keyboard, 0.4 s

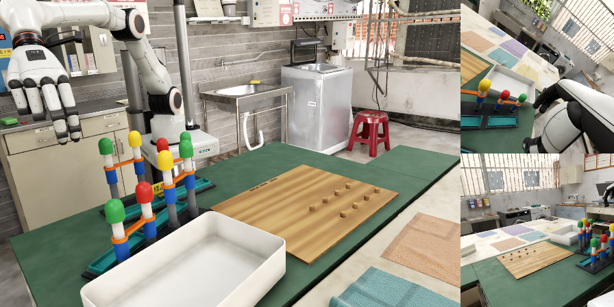R -381 185 713, 4 100 -4, 54 -6 -84, 72, tips 21 20 177, 34 113 178, 9 114 178, -14 57 94, -30 56 84. Base. Camera 1317, -2 34 94, 100 6 0

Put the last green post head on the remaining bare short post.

esc
